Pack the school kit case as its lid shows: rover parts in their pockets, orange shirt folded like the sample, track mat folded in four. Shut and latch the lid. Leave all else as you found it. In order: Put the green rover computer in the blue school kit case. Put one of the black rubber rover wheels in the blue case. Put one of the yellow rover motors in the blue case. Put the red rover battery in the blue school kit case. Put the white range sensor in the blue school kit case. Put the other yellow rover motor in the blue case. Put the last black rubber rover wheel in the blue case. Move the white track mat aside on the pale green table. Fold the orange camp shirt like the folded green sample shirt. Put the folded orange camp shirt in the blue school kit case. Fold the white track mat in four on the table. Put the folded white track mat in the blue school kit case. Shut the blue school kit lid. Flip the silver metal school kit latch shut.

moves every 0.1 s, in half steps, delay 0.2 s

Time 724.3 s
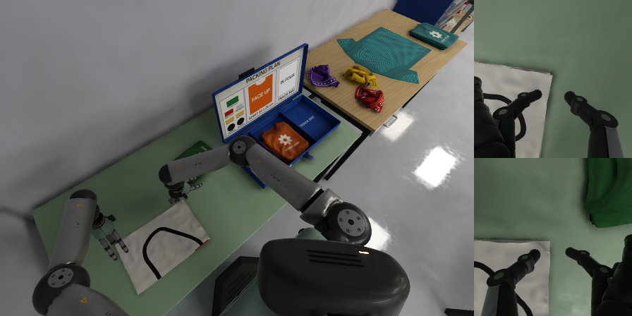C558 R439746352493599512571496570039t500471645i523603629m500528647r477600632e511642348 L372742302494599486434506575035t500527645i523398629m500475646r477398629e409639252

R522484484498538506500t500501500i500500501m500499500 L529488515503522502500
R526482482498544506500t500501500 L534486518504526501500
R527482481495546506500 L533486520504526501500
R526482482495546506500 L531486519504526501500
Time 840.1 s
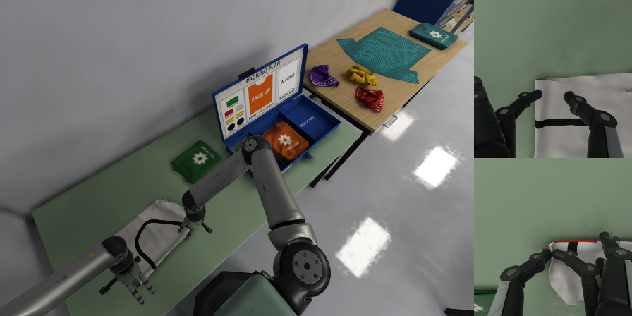C558 R457753323484598511441499419000t500489644i523578645m500507644r477578645e521641348 L402749263484597481425500566033t500527645i523397629m500475647r477397629e378637228

L498508499t500502500
L497508500
L497506500501502498500t500498500m500502500
L498508499t500495500m500505500
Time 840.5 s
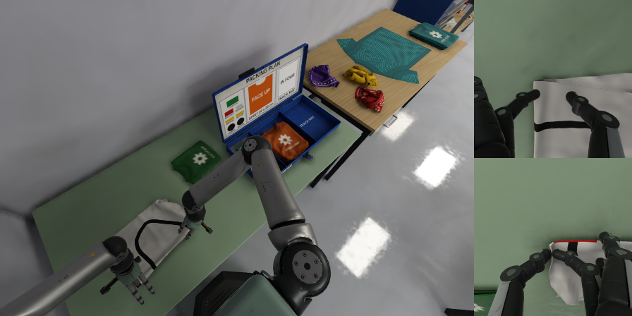C558 R457753323484598511441499419000t500489644i523578645m500507644r477578645e521641348 L401751264484597481425500566040t500530645i523397629m500472647r477397629e378638228

L498510496m500505500
L498510499t500496499m500506499r500501501
L498508499t500499500m500501500r500500501
L500508500t500497499m500504499
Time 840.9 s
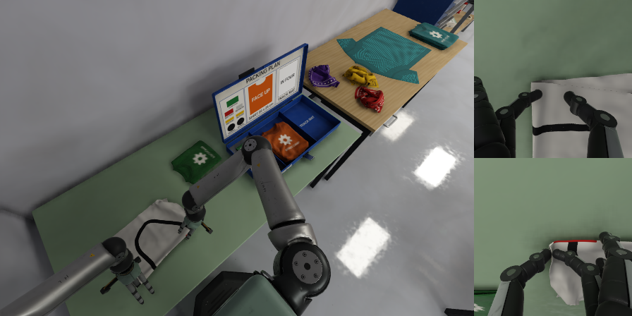C558 R457753323484598511441499419000t500489644i523578645m500507644r477578645e521641348 L400754264485597482426501567031t500526645i523397629m500477646r477398629e378640228

L500510500t500499500m500499500
L498510499
L500508497r500499499
L501504498
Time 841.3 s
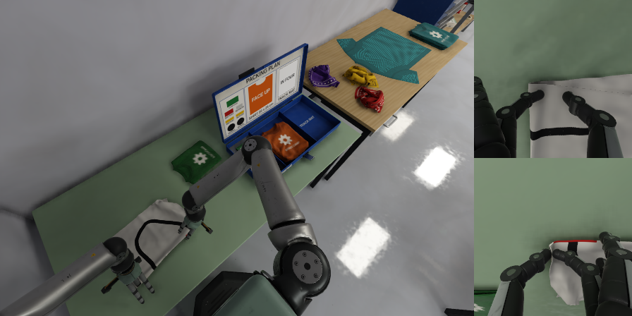C558 R457753323484598511441499419000t500489644i523578645m500507644r477578645e521641348 L400756264485597482426501567029t500524644i523397629m500478646r477399630e378641228

Lr500498498
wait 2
L500500497
L500502497
L500504497
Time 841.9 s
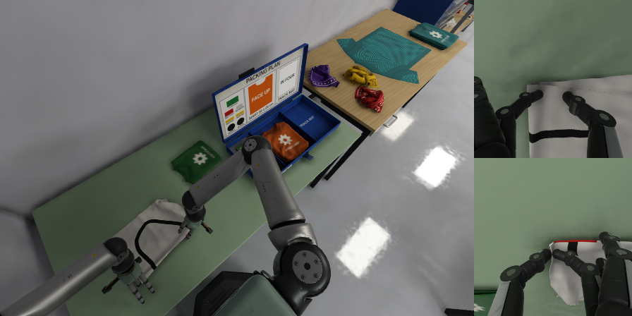C558 R457753323484598511441499419000t500489644i523578645m500507644r477578645e521641348 L400757264485597482426501567030t500524644i523397629m500477646r477399631e378642228

L500504497
L500504497
hold
L500504497r500498498
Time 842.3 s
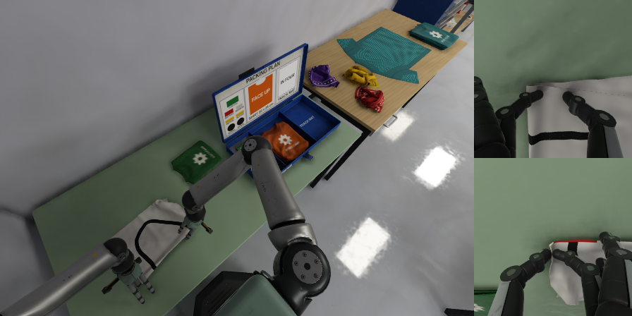C558 R457753323484598511441499419000t500489644i523578645m500507644r477578645e521641348 L400758264485597482426501567030t500524644i523397629m500477646r477399631e378642228

Lt500497499i500501501m500505499r500499499
Lt500493498i500504503m500511497r500502502
Lt500491498i500507506m500515496r500505504
Li500506505m500510497r500507506
Lt500496500i500506505m500503500r500507505
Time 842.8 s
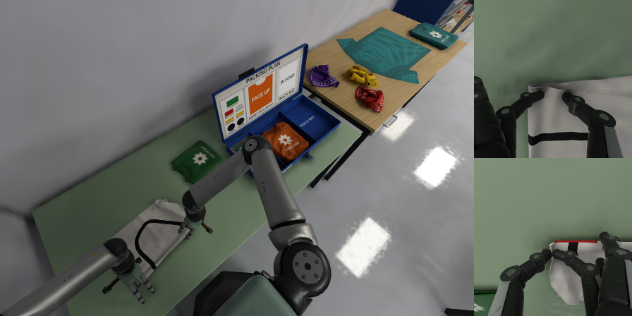C558 R457753323484598511441499419000t500489644i523578645m500507644r477578645e521641348 L400758264485597482426501567023t500522644i523399631m500481645r477400632e378642228

Li500506505m500498502r500506504
Lt500500501i500504503m500496502
Li500500499m500497502
Lt500501501i500497497m500497502
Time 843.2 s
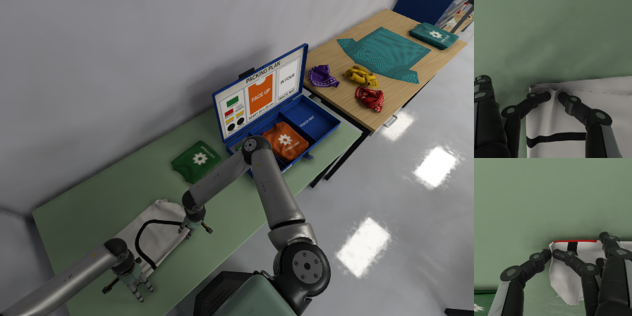C558 R457753323484598511441499419000t500489644i523578645m500507644r477578645e521641348 L399758264484597482426500567010t500516643i523407637m500488644r477409639e378643228

Li500497498m500497501r500498498
Lr500495497
Lt500497500i500499499m500503499r500495496
Lt500493498m500510496r500501500
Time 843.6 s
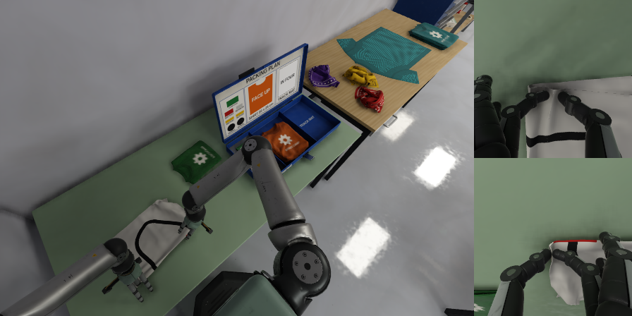C558 R457753323484598511441499419000t500489644i523578645m500507644r477578645e521641348 L399758264484597482426500567012t500517643i523406636m500487645r477410639e378642228

L502504497t500490496i500502501m500515494r500502501
Lt500490497i500501501r500501500
Li500501500m500508497r500499499
L501502496i500501500
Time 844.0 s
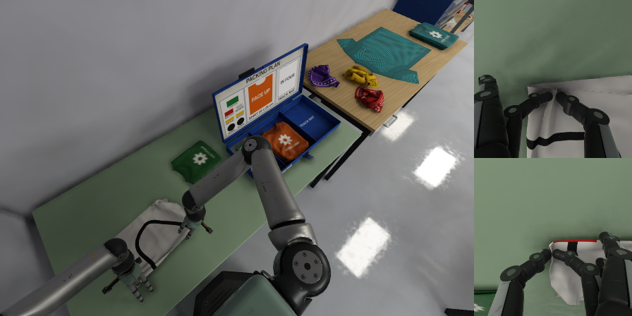C558 R457753323484598511441499419000t500489644i523578645m500507644r477578645e521641348 L399758264484597482426500567000t500512642i523410639m500494642r477411640e378643228

Lt500492498m500509497r500498499
Li500506503
Lt500492497i500507504m500510496
Lt500491497i500507504
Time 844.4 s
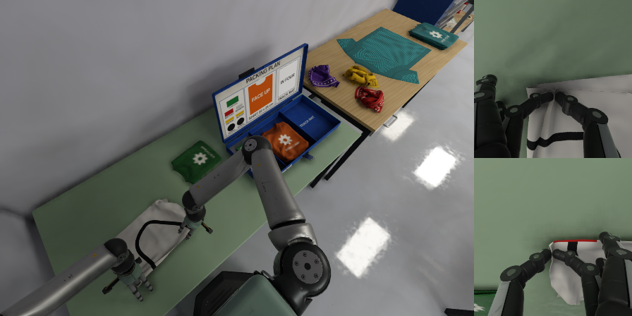C558 R457753323484598511441499419000t500489644i523578645m500507644r477578645e521641348 L399758264484597482426500567000t500511643i523412640m500494643r477413641e378643228

Li500506503m500511496
hold
hold
Li500502501m500512495
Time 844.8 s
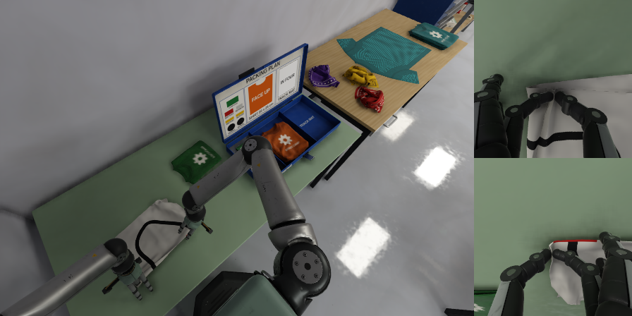C558 R457753323484598511441499419000t500489644i523578645m500507644r477578645e521641348 L399758264484597482426500567000t500511643i523420644m500494643r477411640e378643228

Lt500490496
hold
hold
L502502497
hold
L501504496
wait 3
L501500496
L502494494
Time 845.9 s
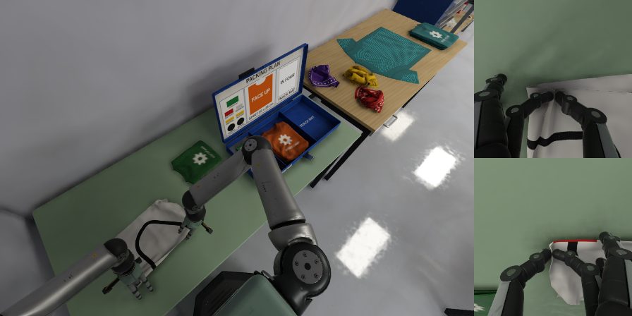C558 R457753323484598511441499419000t500489644i523578645m500507644r477578645e521641348 L400758264484597482426500567000t500511643i523422645m500494643r477411640e378643228

R500498500 L504492495
L502490497t500494498m500507498
R500498500 L502488497t500497499m500502500
L504488498t500496499i500499499
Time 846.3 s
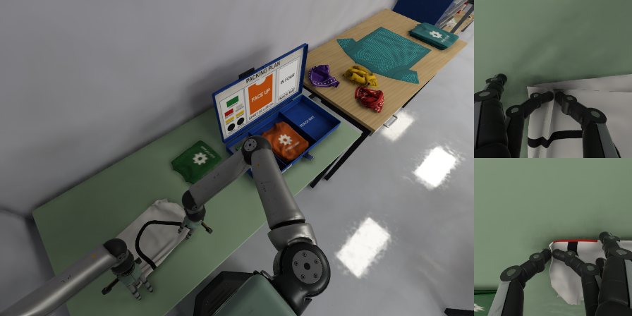C558 R457753323484598511441499419000t500489644i523578645m500507644r477578645e521641348 L400757263485597482426501567000t500511644i523422645m500494644r477411640e378642228

R497498500 L506492495m500503499
R496498502 L508496493i500498499r500499499
R496498502 L506498492
R496500502 L506498492m500504499
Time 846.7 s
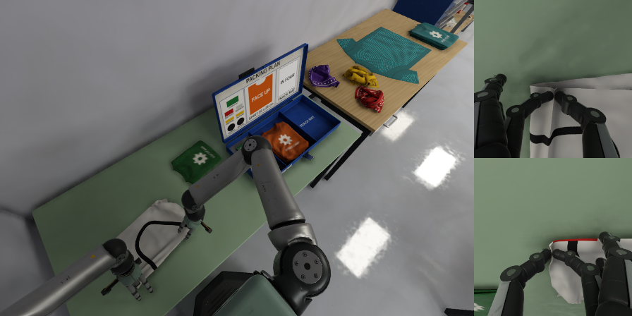C558 R456753324484598511441499419000t500489644i523578645m500507644r477578645e521641348 L401755262485597482426501567000t500511644i523421645m500494644r477411640e378641227

R495500504 L509498492
R495498504 L509498492t500495498
R496498502 L506498492
R496498502 L506498492
